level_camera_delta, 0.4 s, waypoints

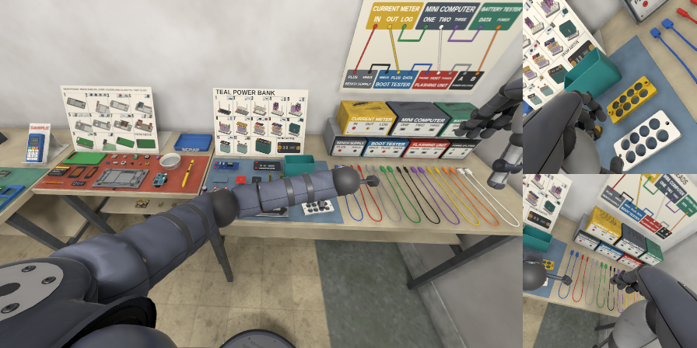R 316 181 223, 0 100 0, 34 0 94, 96, tips 15 -12 123, 21 106 124, 4 106 125, -13 107 122, -28 104 102. L 190 553 430, -8 100 -1, 12 0 -99, 34, tips 16 -13 110, 15 -81 111, 6 -43 74, -10 -40 66, -21 -39 60. Base. Camera 621, 0 71 70, 100 0 0

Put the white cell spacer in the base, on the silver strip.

R500500499500500500500 L529540501501497500499t500500500i500500500m500500500r500499500l501500500 B500500500
